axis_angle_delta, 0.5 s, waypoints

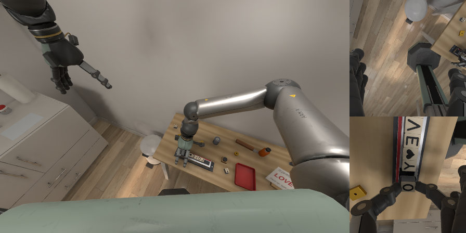R 387 -63 67, -9 8 -99, -96 26 10, 18, tips 0 -18 145, 23 82 144, 0 17 146, -23 78 145. L 489 301 464, 0 0 -100, 0 -100 0, 126, tips 0 76 145, 23 -74 147, 0 -74 147, -23 -74 147. Base. Camera 130 -2 728, 61 -3 -79, -4 -100 0

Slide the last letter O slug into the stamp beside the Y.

right position: 0.2 -0.2 -1.0; rotation: 0.11 0.62 -0.78 5.3; gripper: 0.3; thumb: 0.0 0.6 -0.2; index: 0.0 0.0 0.0; middle: 0.0 -1.0 -0.3; ring: 0.0 0.0 0.0
left position: 0.0 0.0 0.0; rotation: 0.52 -0.85 0.04 0.1
base: 0.0 0.0 0.0
